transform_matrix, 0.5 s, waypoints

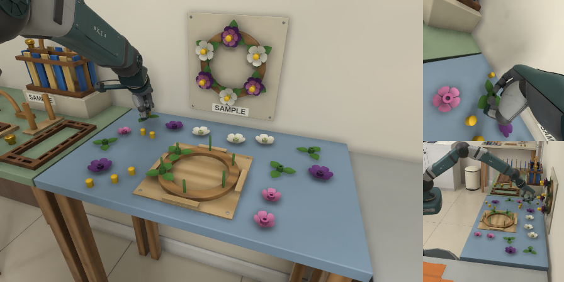R 750 -112 32, 0 -11 -99, 100 -4 0, 4, tips 18 34 105, 18 60 108, 7 44 67. Base. Camera -1 -280 407, 85 -4 -52, -4 -100 2
matrix: 0.036 0.999 0.000 0.750 0.994 -0.036 -0.106 -0.112 -0.106 0.004 -0.994 0.032; gripper: 0.004; thumb: 0.018 0.034 0.105; index: 0.018 0.060 0.108; middle: 0.007 0.044 0.067
base: 0.000 0.000 0.000

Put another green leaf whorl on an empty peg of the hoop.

matrix: 0.266 0.964 -0.030 0.594 0.958 -0.267 -0.104 -0.220 -0.109 -0.001 -0.994 0.065; gripper: 0.001; index: 0.018 0.057 0.106
